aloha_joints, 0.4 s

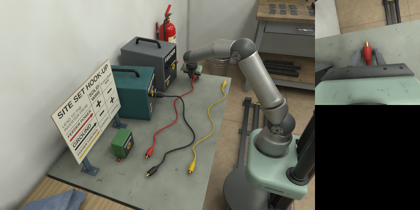R joints 16 33 -15 92 -23 48 81, 523 -347 18, -5 -45 -89, -100 9 1, 42. Torso joints 355. Base. Camera 271 819 857, 31 -67 -67, -93 -36 -7
[0.271, 0.569, -0.269, 1.614, -0.393, 0.831, 1.420, 0.38, 0.355, 0.000, 0.000, 0.000]

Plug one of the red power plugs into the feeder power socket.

[0.272, 0.569, -0.270, 1.619, -0.393, 0.822, 1.422, 0.02, 0.355, 0.000, 0.000, 0.000]
